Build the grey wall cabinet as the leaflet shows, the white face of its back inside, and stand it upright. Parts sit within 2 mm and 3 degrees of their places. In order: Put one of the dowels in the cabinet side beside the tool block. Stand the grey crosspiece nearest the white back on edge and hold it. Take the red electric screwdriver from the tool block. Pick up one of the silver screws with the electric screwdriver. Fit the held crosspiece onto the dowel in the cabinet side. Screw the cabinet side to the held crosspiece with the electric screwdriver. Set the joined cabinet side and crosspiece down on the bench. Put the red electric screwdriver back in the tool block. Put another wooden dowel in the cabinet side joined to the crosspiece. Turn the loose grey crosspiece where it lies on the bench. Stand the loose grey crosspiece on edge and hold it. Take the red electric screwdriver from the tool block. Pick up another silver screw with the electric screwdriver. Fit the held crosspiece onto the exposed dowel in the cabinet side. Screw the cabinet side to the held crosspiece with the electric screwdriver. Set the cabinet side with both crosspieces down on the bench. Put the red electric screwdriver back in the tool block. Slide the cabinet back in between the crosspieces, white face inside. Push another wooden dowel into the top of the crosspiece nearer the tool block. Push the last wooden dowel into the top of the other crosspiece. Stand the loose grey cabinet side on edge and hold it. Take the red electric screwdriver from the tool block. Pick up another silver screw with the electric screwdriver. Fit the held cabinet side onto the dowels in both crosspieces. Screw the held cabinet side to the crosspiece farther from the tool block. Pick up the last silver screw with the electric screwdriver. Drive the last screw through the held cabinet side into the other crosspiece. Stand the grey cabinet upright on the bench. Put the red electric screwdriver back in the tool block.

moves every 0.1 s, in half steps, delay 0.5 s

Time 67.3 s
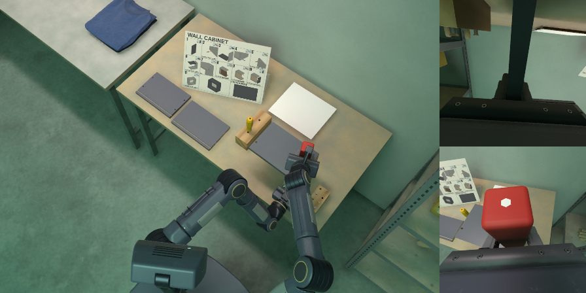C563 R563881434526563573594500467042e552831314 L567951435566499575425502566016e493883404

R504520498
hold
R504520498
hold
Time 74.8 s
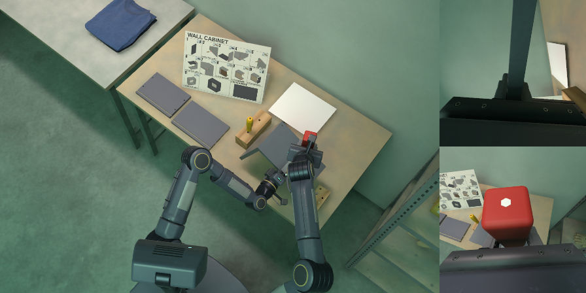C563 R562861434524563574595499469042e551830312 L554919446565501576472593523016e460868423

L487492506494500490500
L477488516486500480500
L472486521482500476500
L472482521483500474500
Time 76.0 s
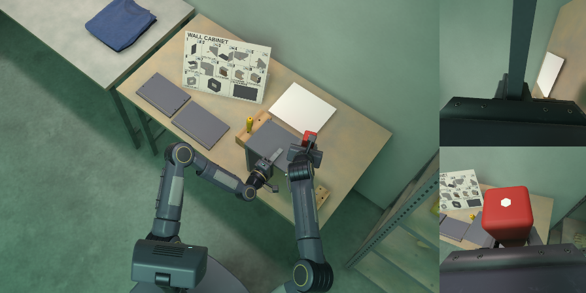C563 R562861434524563574595499469042e551830312 L543914454564501577509599492016e444870428

L477496516481500473500
L477500516481500473500
L478506515479500472500
L479512513478498471500
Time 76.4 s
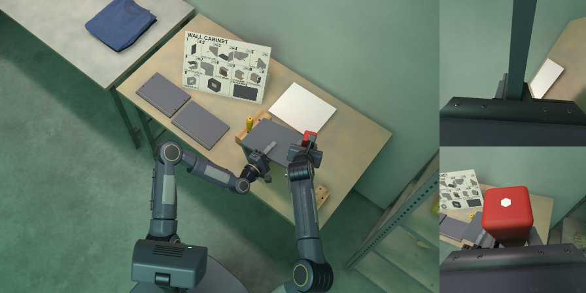C563 R562861434524563574595499469042e551830312 L538910459565500576530592475016e433870429

L481518512478498474500
L482522511479500472500
L483528509479500472500
L486534508479500472500
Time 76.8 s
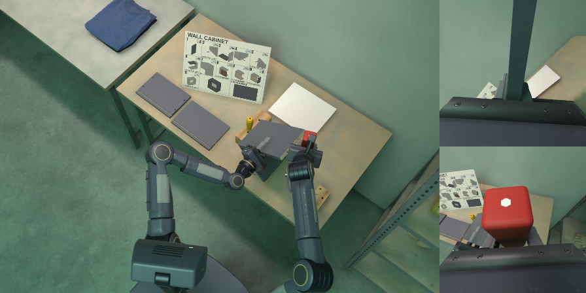C563 R562861434524563574595499469042e551829312 L532910464564500577548578460016e425876431

L487540506479500472500
L488546505479500472500
L491552504478500471500
L494554503478500471500
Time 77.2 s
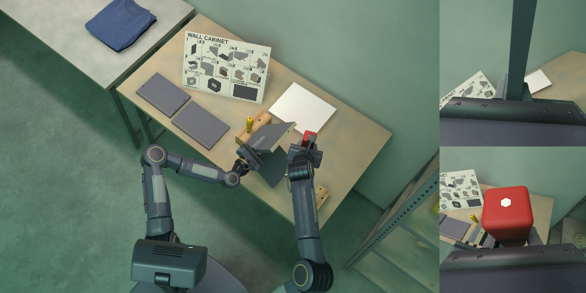C563 R562861434524563574595499469042e551829312 L528914467564500577563557448016e418886432

L493556500478500474500
L494552499479500476500
L496546500484500479500
L498538499490500485500
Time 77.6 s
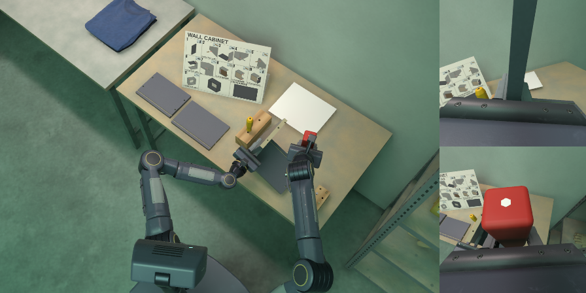C563 R562861434524563574595499469042e551829312 L525924469564499577573533440016e414901432

L499532497
L500524496
L500514496
L499506497
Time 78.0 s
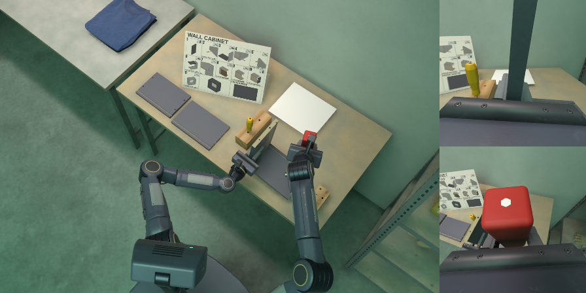C563 R562861434524563574595499469042e551829312 L524937470564500577577508436016e411917429

hold
hold
hold
hold
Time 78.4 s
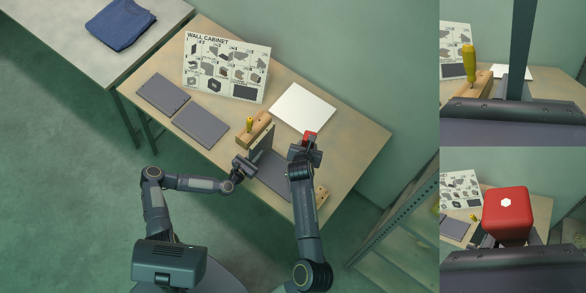C563 R562861434524563574595499469042e551829312 L524946471564500577577502436016e411924426

hold
R501496494
hold
hold
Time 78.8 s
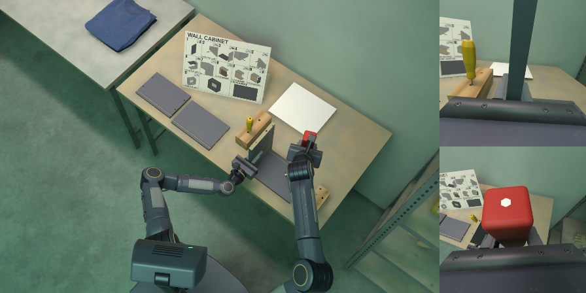C563 R562861434524563574595499469042e551829312 L524947471564500577577500436016e411925426

hold
L500496496501500498534
hold
hold
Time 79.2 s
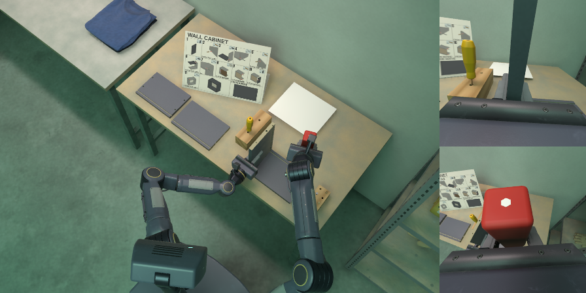C563 R562861434524563574595499469042e551829312 L524947471564500577577500436016e411925426

hold
hold
hold
hold
hold
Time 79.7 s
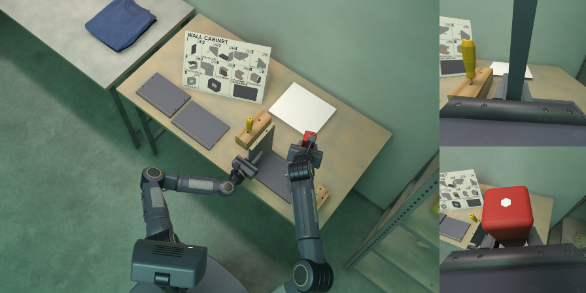C563 R562861434524563574595499469042e551829312 L524947471564501577577500436020e411925426

hold
hold
L493498492
L485498482
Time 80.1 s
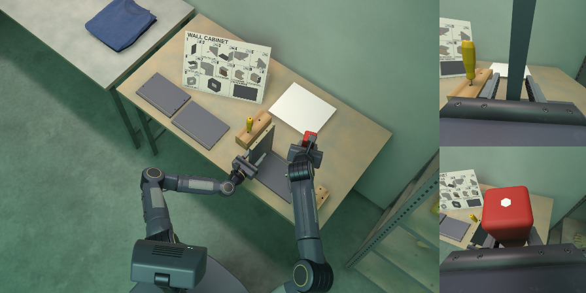C563 R562861434524563574595499469042e551829312 L524947470564500577577500436050e411926426

L472498465
L460496449
L449498440
L444500437498498503500
L431502439489496507500
L419502448481492512500
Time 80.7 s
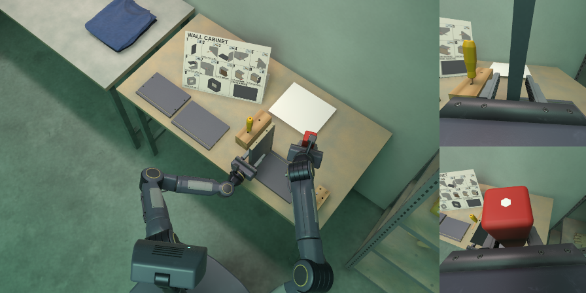C563 R562861434524563574595499469042e551829312 L522947469564500577577500436050e410926425

L409506461471488518500e440444488
L407510476464484523500e446420497
L423512506459484527500
L450512538459484527500
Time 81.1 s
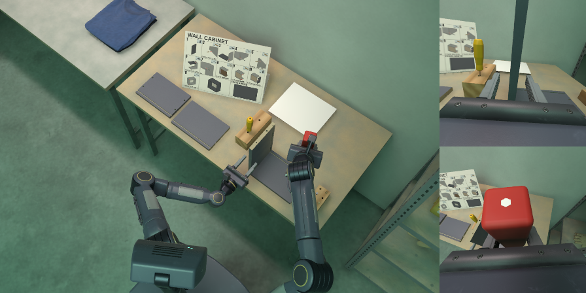C563 R562861434524563574595499469042e551829312 L512947457563501577577500437050e400927421

L477510568460484525500
L498508580464484523500
L506502566471488518500
L505498540482494511500
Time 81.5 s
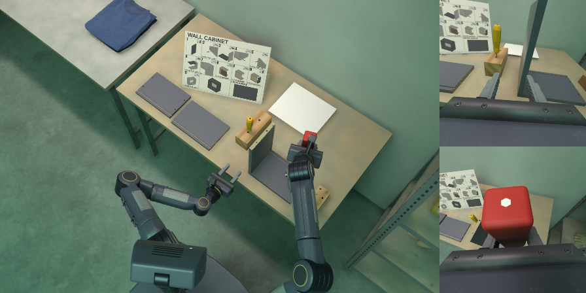C563 R562861434524563574595499469042e551829312 L493949449555524580583498444050e387916418

L500498516493496505500
hold
hold
hold
